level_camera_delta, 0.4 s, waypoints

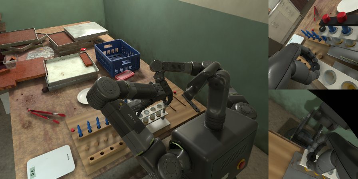R 196 709 782, 2 100 -3, 47 -3 -88, 21, tips 15 28 125, 24 63 125, 6 64 125, -10 43 56, -22 42 51. L -1 714 659, -4 100 0, 100 4 -3, 20, tips 15 -30 124, 24 -64 125, 6 -65 125, -10 -43 56, -22 -42 51. Base. Camera 886, 0 62 78, 100 -1 0

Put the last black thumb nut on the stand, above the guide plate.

R500506500500500500485t501509498i499496499m500494498r500500500l500500500 L500500500500500500485t501485496i498513496m500508497r500500500l501501501 B500500500
